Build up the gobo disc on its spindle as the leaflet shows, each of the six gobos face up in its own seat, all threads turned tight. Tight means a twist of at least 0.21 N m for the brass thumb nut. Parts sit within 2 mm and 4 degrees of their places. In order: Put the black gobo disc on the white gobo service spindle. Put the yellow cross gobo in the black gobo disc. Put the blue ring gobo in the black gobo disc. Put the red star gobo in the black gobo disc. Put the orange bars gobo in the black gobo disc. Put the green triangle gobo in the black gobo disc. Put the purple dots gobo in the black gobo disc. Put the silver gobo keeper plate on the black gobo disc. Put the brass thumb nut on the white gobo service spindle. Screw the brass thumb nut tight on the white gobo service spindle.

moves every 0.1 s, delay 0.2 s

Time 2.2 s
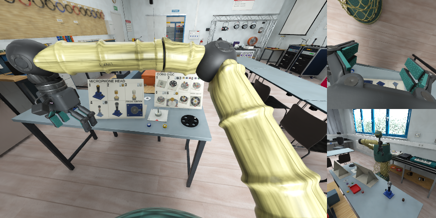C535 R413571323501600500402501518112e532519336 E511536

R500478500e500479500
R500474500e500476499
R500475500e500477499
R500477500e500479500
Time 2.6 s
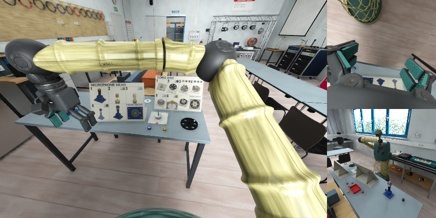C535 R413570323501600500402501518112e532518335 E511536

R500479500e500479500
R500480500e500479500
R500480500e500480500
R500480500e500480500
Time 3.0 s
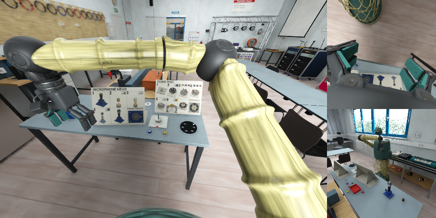C535 R413570323501600500402501518112e532519335 E511536

R500481500e500480500
R500480499e499480500
R499479499e499480500
R499480500e500480500
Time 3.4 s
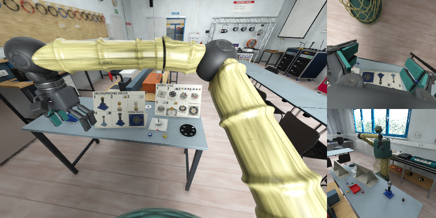C535 R413569323501600500402501518112e532519335 E511536

R500480500e500480500
R501480500e500480500
R500480500e500480500
R500480500e500480500
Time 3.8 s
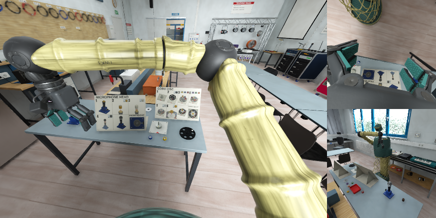C535 R413570323501600500402501518112e532519335 E511536

R500479500e500480500
R500481500e500480500
R500482500e500481500
R500481500e500481500
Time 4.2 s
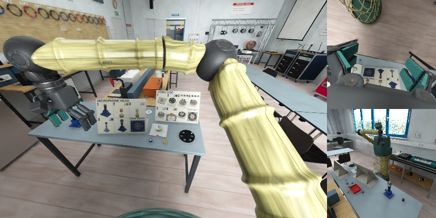C535 R413570323501600500402501518112e532519335 E511536

R500480499e500481500
R500481499e500481500
R500481500e500481500
R500481500e500481500
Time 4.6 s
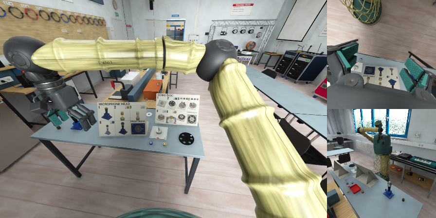C535 R413570323501600500402501518112e532518335 E511536

R500482500e500481500
R500484500e500482501
R500489500e500486502
R500494500e500492501
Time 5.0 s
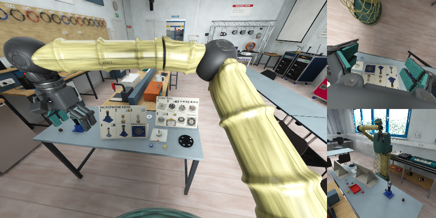C535 R413571323501600500402501518112e532519335 E511536

hold
hold
hold
hold
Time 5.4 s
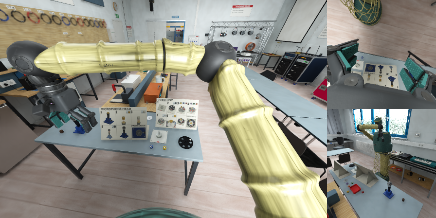C535 R413571323501600500402501518112e532518336 E511536

hold
B500500501
B500500506
B500500514
R499500499 B500500522
R498500499 B500500529
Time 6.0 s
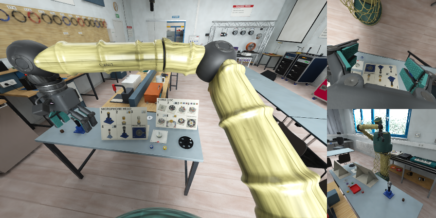C535 R413571323500600500402500518112e532518336 E511536

B500500536
B500500544
B500500551
R499500499 B500500556
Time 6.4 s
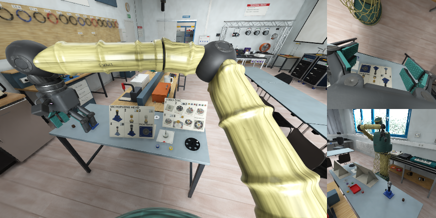C535 R412571323500600500402500518112e530518336 E511536

B500500561
B500500567
B500500572
R499500500 B500500574
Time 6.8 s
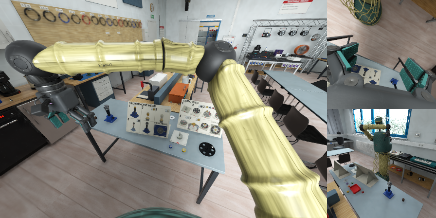C535 R412571323500600500402500518112e532518336 E511536

B500500578
B500500580
B500500583
B500500584
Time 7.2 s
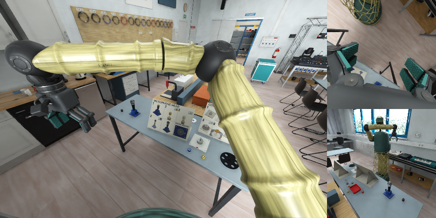C535 R412571323501600500402501518112e528518337 E511536

B500500583
B500500583
R500499499 B500500582
B500500581
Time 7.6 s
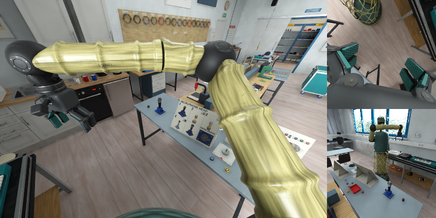C535 R412571323501600500402501518112e532518335 E511536

B500500578
B500500573
B500500570
B500500566
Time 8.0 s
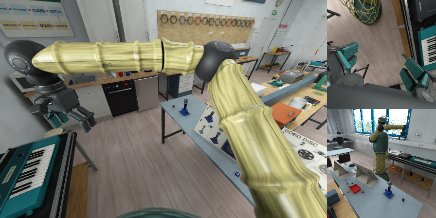C535 R412571323501600500402501518112e532518335 E511536

B500500561
R500500500 B500500555
R501500500 B500500548
B500500541
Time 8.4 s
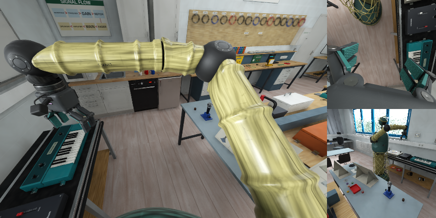C535 R412571323501600500402501518112e529518336 E511536

B500500535
B500500527
B500500520
R501500500 B500500512
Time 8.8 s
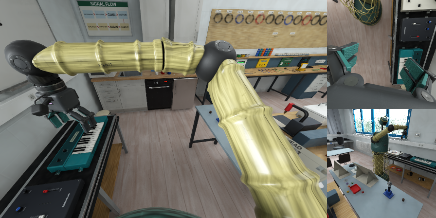C535 R412571323501600500402501518112e532518336 E511536

R502500501
B504500500
B510500499
B517500499
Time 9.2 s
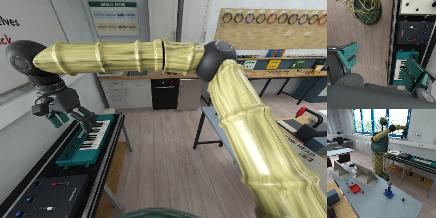C535 R413571323501600500402501518112e532518336 E511536

B523500498
B530500497
B536500497
B542500497
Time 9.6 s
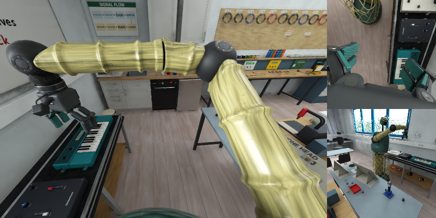C535 R413571323501600500402501518112e533518338 E511536

R500500501 B547500496
B552500496
B556500496
B560500496
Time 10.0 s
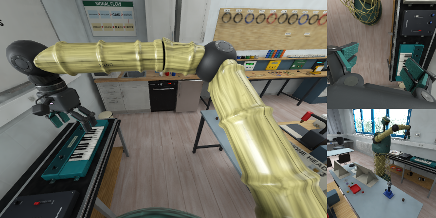C535 R413571323501600500402501518112e533518339 E511536

B563500496
B565500495
B568500495
B569500495
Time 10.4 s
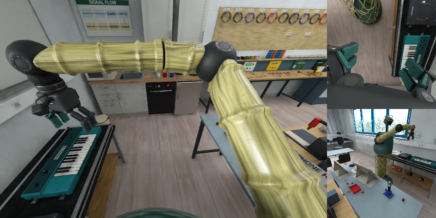C535 R413571323501600500402501518112e533518339 E511536

B568499495
B568499495
B567500497
B565500497
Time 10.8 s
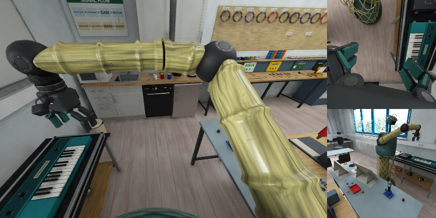C535 R413571323501600500402501518112e532518336 E511536

B563500495
B559500495
B555500496
B551500496
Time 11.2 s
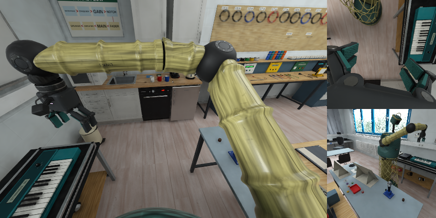C536 R413571323501600500402501518112e532518335 E511536

B546500496
B540500497
B535500498
B529500498
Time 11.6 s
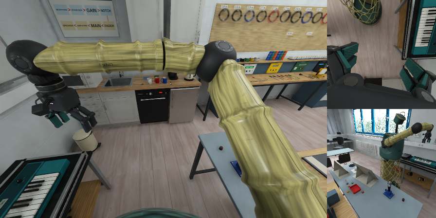C535 R413571323500600500402501518112e533518337 E511536

B523500498
B515500499
B508500500
B503500499
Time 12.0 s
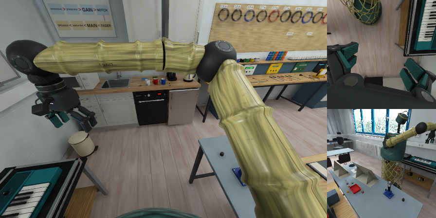C536 R413571323500600500402501518112e532518335 E511536

B500500494
B499500487
B500500479
B500500471
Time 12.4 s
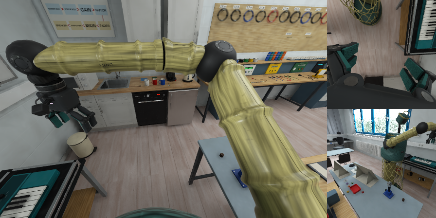C535 R413571323501600500402501518112e532518336 E511536

R501500501 B499500464
B499500457
B500500451
R501499500 B500500445
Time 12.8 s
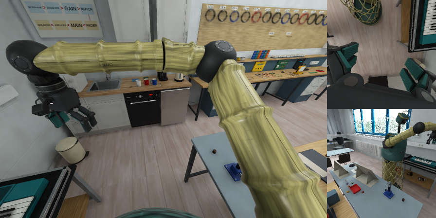C535 R413571323501600500402501518112e534518335 E511536

B500500438
B500500433
R501500499 B500500428
B500500424
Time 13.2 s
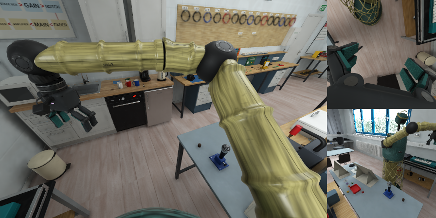C535 R413571323501600500402501518112e536518334 E511536

B500500422
B500500419
B500500417
B500500417
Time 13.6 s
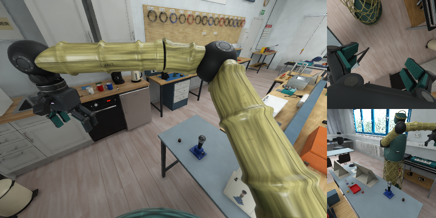C535 R413571323501600500402501518112e536518334 E511536

B501500417
B501500417
B500500417
B500500420
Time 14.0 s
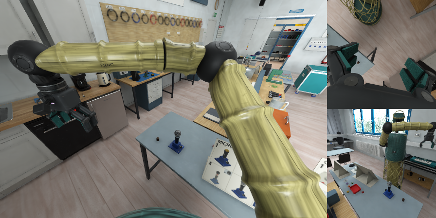C535 R413571323501600500402501518112e536519334 E511536

B500500422
B500500426
B500500429
B500500434
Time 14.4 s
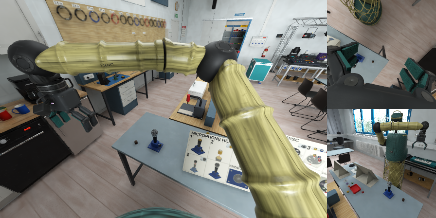C535 R413571323500600500402500518112e536519335 E511536

B500500439
B500500444
B500500450
B500500457
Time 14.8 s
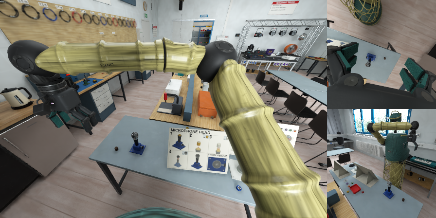C535 R413571323500600500402500518112e535519335 E511536

R499500499 B500500465
B500500471
B500500478
R499500500 B500500487
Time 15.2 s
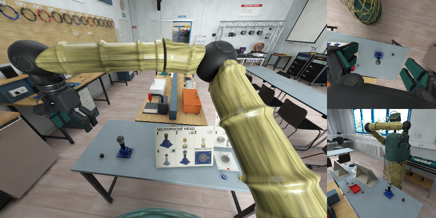C535 R413571323500600500402500518112e532518336 E511536

R498500500 B500500494
hold
hold
hold
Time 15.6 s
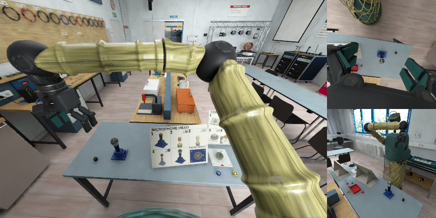C535 R412571323500600500402500518112e532518336 E511536

hold
E493505
E472520
E444539
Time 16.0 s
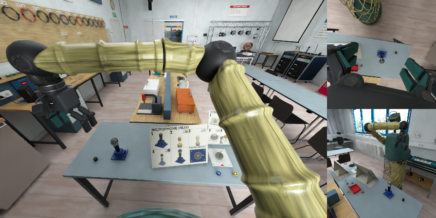C536 R412571323501600500402501518112e531518336 E510536

E425553
E427551
E450535
hold
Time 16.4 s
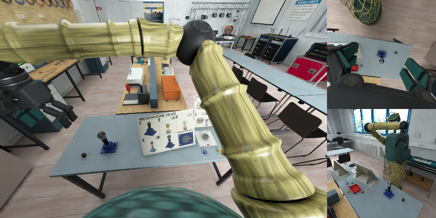C545 R393568304501600500400501495112e506515343 E497545

hold
hold
hold
hold
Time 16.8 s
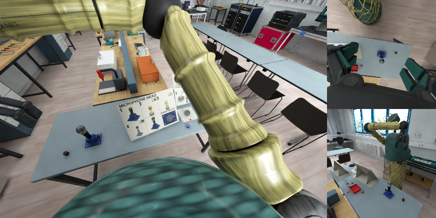C550 R384566291500600500402501482112e491513345 E490550

hold
R508504505500500500494
R518508511500501501482
R529513518500502501500
R538516523500502500493
